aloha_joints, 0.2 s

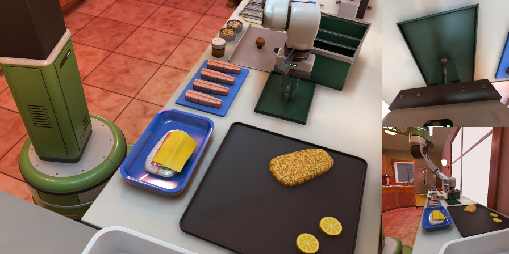R joints -49 75 133 127 131 69 12, 663 -54 872, 0 0 -100, -97 25 0, 12. Torso joints 563. Base. Camera 497 -942 1559, -9 72 -69, 99 12 0
[-0.850, 1.302, 2.324, 2.214, 2.285, 1.197, 0.214, 0.13, 0.563, 0.000, 0.000, 0.000]

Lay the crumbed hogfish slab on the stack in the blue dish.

[-0.851, 1.303, 2.323, 2.216, 2.283, 1.198, 0.214, 0.10, 0.563, 0.000, 0.000, 0.000]
